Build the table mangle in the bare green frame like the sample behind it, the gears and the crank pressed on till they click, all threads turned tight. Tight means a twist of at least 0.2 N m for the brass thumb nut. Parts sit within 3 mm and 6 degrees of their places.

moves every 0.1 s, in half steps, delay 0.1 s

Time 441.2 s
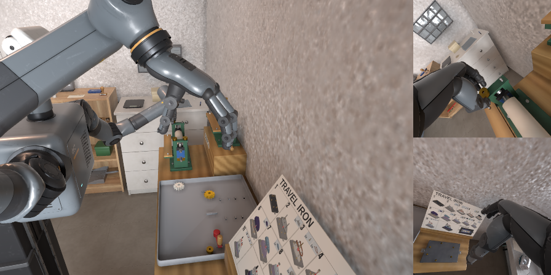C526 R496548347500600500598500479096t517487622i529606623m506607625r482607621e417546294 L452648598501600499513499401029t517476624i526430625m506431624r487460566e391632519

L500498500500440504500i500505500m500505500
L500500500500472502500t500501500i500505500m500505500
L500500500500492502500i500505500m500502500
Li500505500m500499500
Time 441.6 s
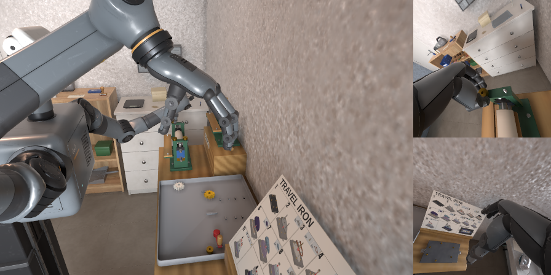C526 R496548347500600500598500479096t517487622i529606623m506607625r482607621e417546294 L453648598500600499556499417021t516473624i525436625m506436625r487460566e404629519

Lt501494499i500502499m500503499
L500500498500512500500t501485497i500505498m500507498r500500498
L500500498498538500500t501484496i500506497m500508497r500500497
L498500498498568500500t501483495i499508497m500508497e432520503
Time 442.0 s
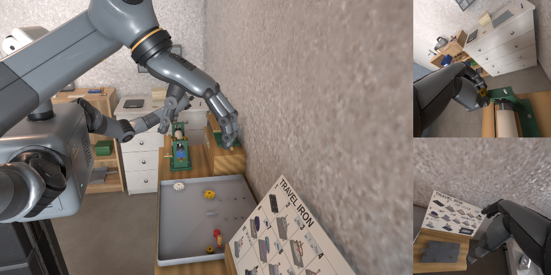C526 R496548347500600500598500479096t517487622i529606623m506607625r482607621e417546294 L453648598499600499553500416018t517472624i525438625m506437625r487460566e403629519

L498500498500594498500t501481494i499510497m500510496r500500497
L498500498500610498500t502478493i499512496m500511495r500500497
L498500500498616498500t502476491i499513495m500513494
L498500500498616500500t502473490i499515495m500514494r500500497
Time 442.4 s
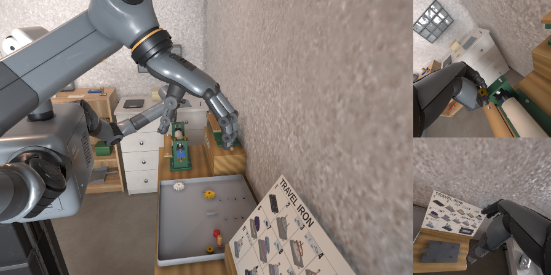C526 R496548347500600500598500479096t517487622i529606623m506607625r482607621e417546295 L453648598500600499493499400017t517471623i525438624m506437624r487460562e387633519

L496498500500616498500t502472489m500514494
L496498500500616498500i499515495r500499497
L496500500500614498500m500515493
L496500502498616498500
